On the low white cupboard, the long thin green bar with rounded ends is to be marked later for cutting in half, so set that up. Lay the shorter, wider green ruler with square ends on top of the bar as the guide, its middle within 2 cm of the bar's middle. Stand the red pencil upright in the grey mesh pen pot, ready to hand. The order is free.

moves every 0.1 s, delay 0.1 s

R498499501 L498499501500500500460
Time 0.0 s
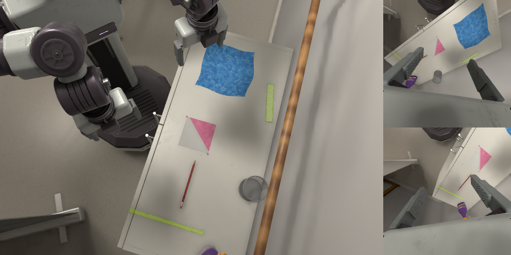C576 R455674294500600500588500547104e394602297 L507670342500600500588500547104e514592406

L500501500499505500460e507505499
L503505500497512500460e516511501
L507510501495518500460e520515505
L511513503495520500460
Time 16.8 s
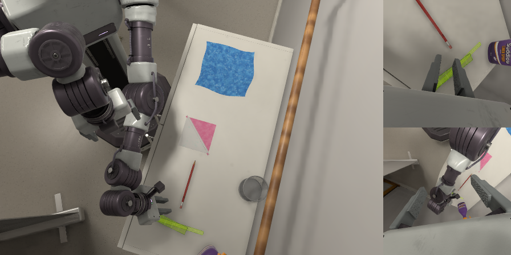C576 R455674294500600500588500547104e394602298 L484752246551586497538475411026e466699322

L510499512497482510500
L510499511497483510500
L510499511497482511500
L510499510497482511500
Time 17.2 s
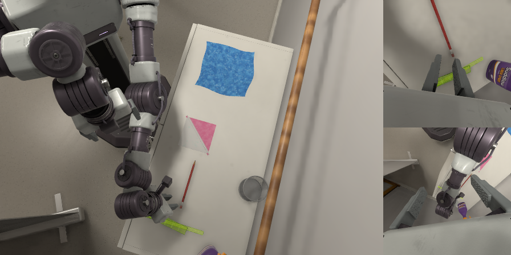C576 R455674294500600500588500547104e394602298 L488752249538593504562478424026e469698322

L509499510497482510500
L509499510497482510500
L509499510497482510500
L509499510497483511500
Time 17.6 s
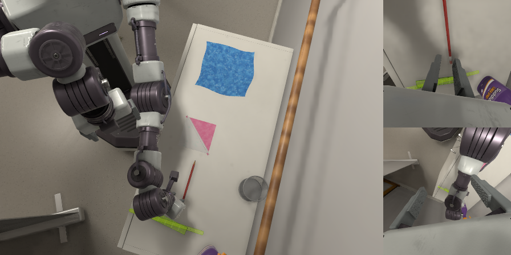C576 R455674294500600500588500547104e394602298 L491752252524597508579485440026e472698322

L509500510497483510500
L509500509497482510500
L508500509498483510500
L506499507498487508500
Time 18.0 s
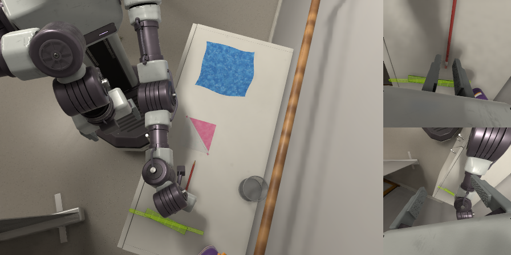C576 R455674294500600500588500547104e394602298 L495752255507599508593496464026e477699324

L504499505499492504500
hold
L500498503500499500500
hold
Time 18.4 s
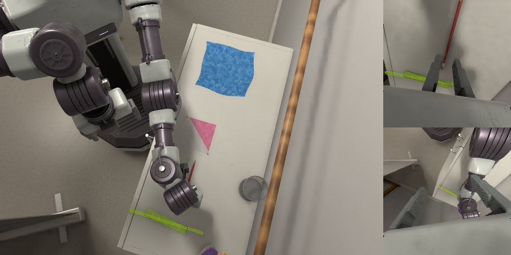C576 R455674294500600500588500547104e394602298 L496752256502600507596500471026e478700324

hold
hold
hold
L499499502
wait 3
L499509503
L499519503
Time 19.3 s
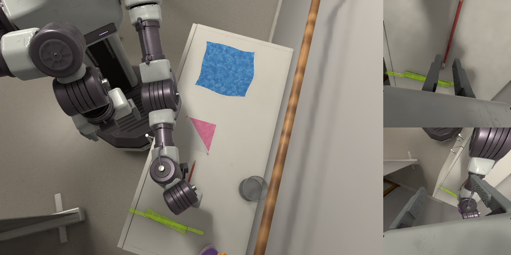C576 R455674294500600500588500547104e394602298 L496752256503600507596500470026e478700324

L499525504
L500521503
L500516503
L500512503
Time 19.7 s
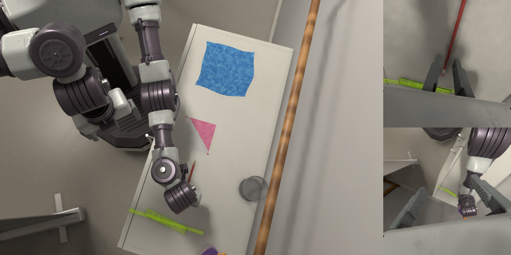C576 R455674294500600500588500547104e394602298 L496760256503600507596500471026e477702325

hold
hold
L500499502
hold
hold
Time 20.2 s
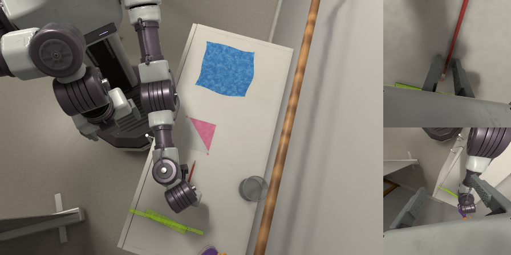C576 R455674294500600500588500547104e394602298 L496764256502600507596500470026e477702325

L500501502500500500474
L500502502
hold
L500503502
hold
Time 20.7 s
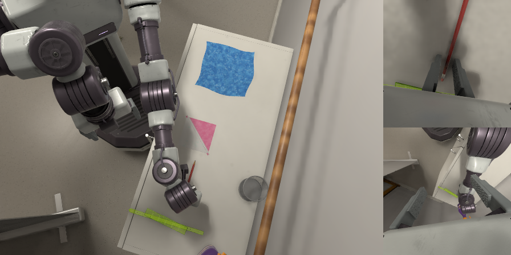C576 R455674294500600500588500547104e394602297 L496764256502600507595500470026e477701325

hold
hold
hold
hold
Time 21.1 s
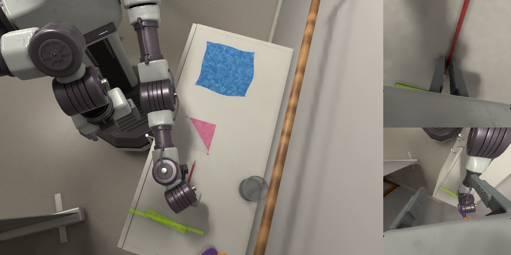C576 R455674294500600500588500547104e394602297 L495764256502600507595500470008e477702325

hold
hold
hold
L504487501495496498500
